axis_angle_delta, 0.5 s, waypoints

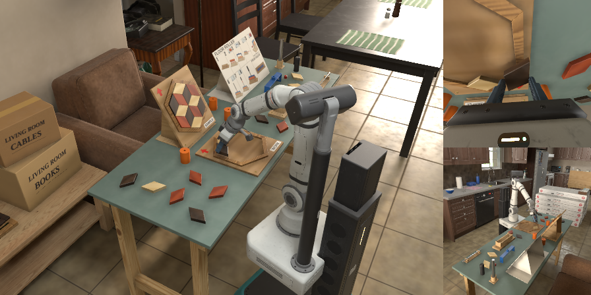R 488 -12 72, 39 11 -92, -25 97 1, 50. Base. Camera -551 1069 1179, 56 -58 -60, -72 -69 0

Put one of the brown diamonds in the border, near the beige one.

position: 1.3 -2.4 -1.1; rotation: -0.53 -0.34 -0.77 1.1; gripper: 4.0
